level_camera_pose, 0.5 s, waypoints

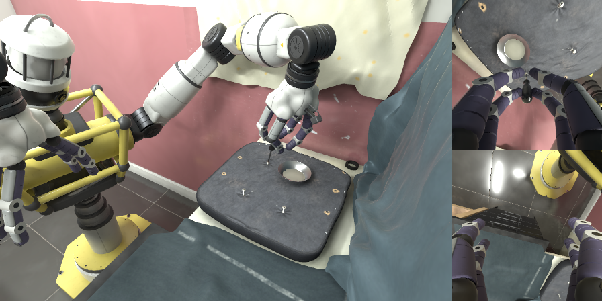R -445 455 445, 0 100 0, 24 0 97, 202, tips 29 -117 235, 29 116 235, -29 116 235, -29 -116 235. L 188 461 710, -5 97 23, -91 5 -41, 11, tips 29 19 235, 29 -18 235, -29 -22 235, -29 24 235. Camera 672, 0 58 82, 100 0 0
R389614361500600500524500597202t500500500i500500500m500500500r500500500 L547615427495597523409505459011t500500500i500500500m500500500r500500500

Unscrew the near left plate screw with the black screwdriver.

L551615433498597525484524404012m500548474r500450474
